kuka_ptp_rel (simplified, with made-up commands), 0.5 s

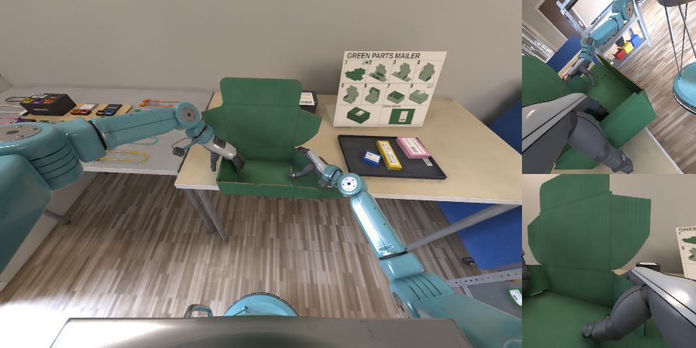R joints 22 17 -15 88 64 -32 -1, 589 -116 823, 27 73 -63, 93 -2 37, 69, tips 27 6 124, 19 92 125, 4 89 125. L joints 89 29 -98 68 117 -57 -65, 556 123 838, 0 7 -100, 3 100 7, 70, tips 15 -1 126, 21 -85 126, 4 -87 125. Torso joints 268. Base. Head 0 52. Camera 158 0 1316, 62 0 -79, 0 -100 0

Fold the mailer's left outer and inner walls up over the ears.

R: GRIP(66.4)
L: GRIP(66.0)
L: SET_thumb({thumb_x 0.1, thumb_y -1.1, thumb_z 0.0})
L: SET_index({index_x 0.1, index_y 1.2, index_z 0.0})
L: SET_middle({middle_x 0.0, middle_y 1.3, middle_z 0.1})
